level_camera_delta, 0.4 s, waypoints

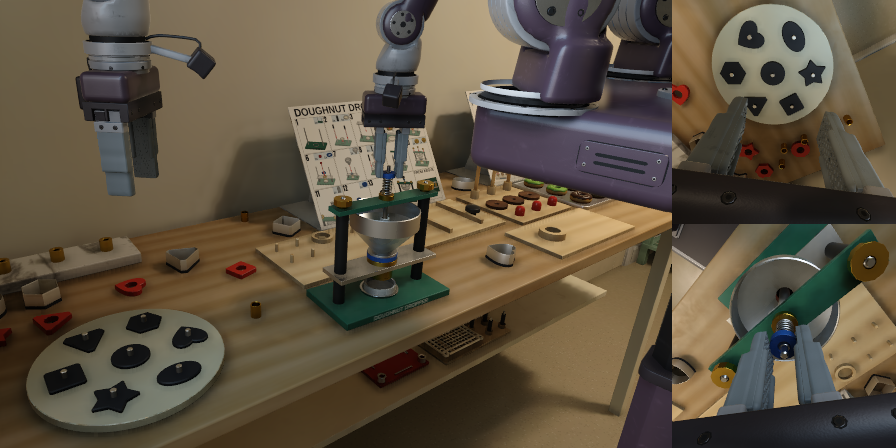R 95 238 818, 0 100 0, -100 0 -4, 21. L -233 190 587, 0 100 0, -6 0 -100, 60. Base. Camera 480, 1 38 92, 100 -3 0

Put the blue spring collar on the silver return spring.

R500500501500500501514 L500500500 B500500500
